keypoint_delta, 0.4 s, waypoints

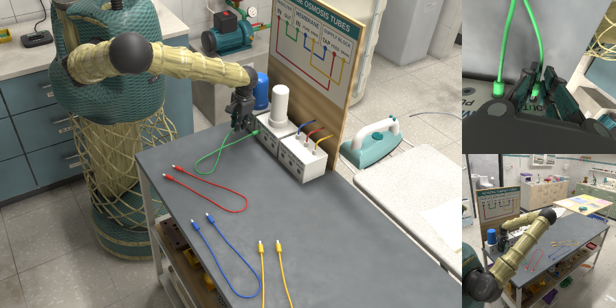R 39 1070 1387, -8 99 14, -50 -16 85, 14. Camera 1122, 0 66 75, 100 -1 0

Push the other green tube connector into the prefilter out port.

R513500508495497512508502488
